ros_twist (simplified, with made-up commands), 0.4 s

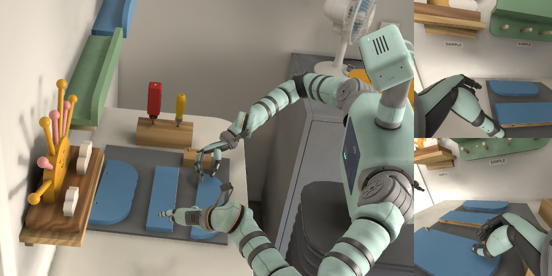R 460 -150 62, 2 76 -65, 100 -2 0, 16, tips 12 25 104, 20 54 106, 6 53 105. L 521 138 144, 23 -73 -64, -95 -30 0, 61, tips 13 11 103, 13 -89 104, 5 -36 62. Base. Camera 482 1256 1174, 0 -82 -57, -99 -7 11

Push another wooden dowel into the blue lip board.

right_twist: {linear: {x: -0.001, y: 0.001, z: -0.033}, angular: {x: 0.00, y: 0.00, z: 0.00}}
right_gripper: {position: 0.017}
right_thumb: {thumb_x: 0.000, thumb_y: 0.000, thumb_z: 0.000}
right_index: {index_x: 0.000, index_y: 0.000, index_z: 0.000}
right_middle: {middle_x: 0.000, middle_y: 0.000, middle_z: 0.000}
left_twist: {linear: {x: 0.000, y: 0.001, z: 0.000}, angular: {x: 0.00, y: 0.00, z: 0.00}}
left_gripper: {position: 0.061}
left_thumb: {thumb_x: 0.000, thumb_y: 0.000, thumb_z: 0.000}
left_index: {index_x: 0.000, index_y: 0.000, index_z: 0.000}
left_middle: {middle_x: 0.000, middle_y: 0.000, middle_z: 0.000}
cmd_vel: {linear: {x: 0.000, y: 0.000}, angular: {z: 0.000}}
